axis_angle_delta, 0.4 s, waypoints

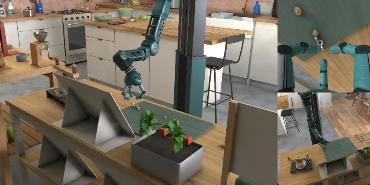R 367 253 61, 0 0 -100, 81 -59 0, 34, tips 0 -25 136, 22 13 137, -22 13 136. Base. Camera 895 1854 713, -31 -89 -34, -94 33 0

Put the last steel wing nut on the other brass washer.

position: -1.0 0.8 -0.2; rotation: 0.00 0.00 1.00 2.5; thumb: 0.0 0.0 0.1; index: 0.0 0.0 0.0; middle: 0.0 0.0 0.1
base: 0.0 0.0 0.0
